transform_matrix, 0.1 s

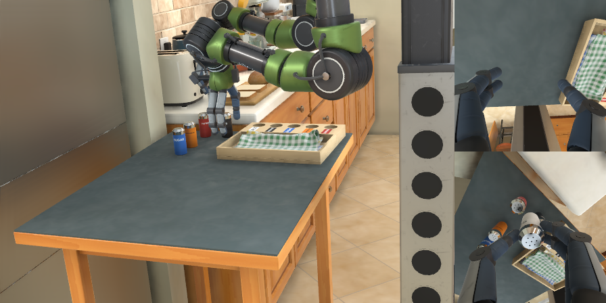R 567 -354 162, 1 0 -100, -68 -73 0, 30, tips 0 -24 145, 12 23 147, -12 23 147. L 360 49 162, 0 -8 -100, -6 -99 8, 92, tips 0 55 146, 12 -53 147, -12 -54 147. Base. Camera -188 1393 525, 37 -88 -29, -93 -36 -9
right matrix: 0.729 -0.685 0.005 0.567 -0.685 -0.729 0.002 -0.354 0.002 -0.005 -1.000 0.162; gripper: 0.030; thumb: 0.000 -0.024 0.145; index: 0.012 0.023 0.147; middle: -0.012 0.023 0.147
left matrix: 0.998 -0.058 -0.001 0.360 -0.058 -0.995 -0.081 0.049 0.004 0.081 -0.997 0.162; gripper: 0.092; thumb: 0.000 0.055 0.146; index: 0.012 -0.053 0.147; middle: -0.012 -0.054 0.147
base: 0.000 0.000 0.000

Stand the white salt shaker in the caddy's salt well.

right matrix: 0.720 -0.694 0.003 0.526 -0.694 -0.720 0.002 -0.358 0.001 -0.003 -1.000 0.160; gripper: 0.015; thumb: 0.000 -0.011 0.141; index: 0.012 0.012 0.143; middle: -0.012 0.013 0.144
left matrix: 0.998 -0.058 0.000 0.360 -0.058 -0.995 -0.082 0.049 0.005 0.081 -0.997 0.162; index: 0.012 -0.054 0.147
